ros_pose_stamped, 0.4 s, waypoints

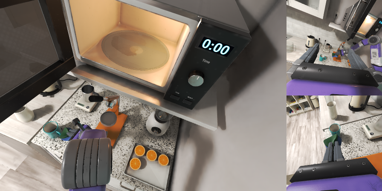R 501 -174 223, 60 51 -62, 65 -76 0, 7. L 295 264 585, 67 -74 -8, -72 -67 16, 94. Camera 127 -261 959, 50 -41 -76, -44 -88 18
right_pose: {position: {x: 0.5011, y: -0.1738, z: 0.2225}, orientation: {x: -0.845, y: -0.309, z: -0.409, w: 0.150}}
right_gripper: {position: 0.0068}
left_pose: {position: {x: 0.2951, y: 0.2635, z: 0.5851}, orientation: {x: 0.695, y: -0.243, z: 0.595, w: 0.323}}
left_gripper: {position: 0.0940}

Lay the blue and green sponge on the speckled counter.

right_pose: {position: {x: 0.5321, y: -0.1773, z: 0.1252}, orientation: {x: -0.831, y: -0.279, z: -0.457, w: 0.152}}
right_gripper: {position: 0.0047}
left_pose: {position: {x: 0.2951, y: 0.2634, z: 0.5854}, orientation: {x: 0.694, y: -0.243, z: 0.595, w: 0.323}}
